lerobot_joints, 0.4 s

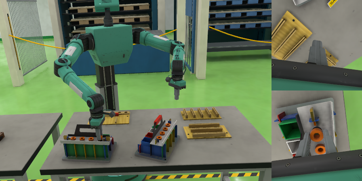R joints 76 37 -97 51 -89 71 -37, 740 -402 132, 0 0 -100, 79 -61 -1, 28. L joints 79 20 -85 61 81 -85 -45, 741 134 231, -1 -2 -100, -100 -7 1, 0. Torso joints 840. Base. Camera 1870 -775 815, -83 45 -34, 49 87 -5
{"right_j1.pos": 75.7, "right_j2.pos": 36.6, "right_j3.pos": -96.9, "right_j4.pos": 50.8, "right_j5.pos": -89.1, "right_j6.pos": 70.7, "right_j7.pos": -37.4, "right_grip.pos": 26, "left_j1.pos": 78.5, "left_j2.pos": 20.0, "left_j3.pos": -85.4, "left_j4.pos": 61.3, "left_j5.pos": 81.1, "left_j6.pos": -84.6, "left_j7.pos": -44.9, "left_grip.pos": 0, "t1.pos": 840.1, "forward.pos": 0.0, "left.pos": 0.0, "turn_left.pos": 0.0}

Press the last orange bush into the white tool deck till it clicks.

{"right_j1.pos": 74.1, "right_j2.pos": 35.6, "right_j3.pos": -96.8, "right_j4.pos": 48.8, "right_j5.pos": -89.1, "right_j6.pos": 69.3, "right_j7.pos": -38.3, "right_grip.pos": 17, "left_j1.pos": 78.5, "left_j2.pos": 19.9, "left_j3.pos": -85.4, "left_j4.pos": 61.2, "left_j5.pos": 81.1, "left_j6.pos": -84.6, "left_j7.pos": -45.0, "left_grip.pos": 0, "t1.pos": 840.1, "forward.pos": 0.0, "left.pos": 0.0, "turn_left.pos": 0.0}
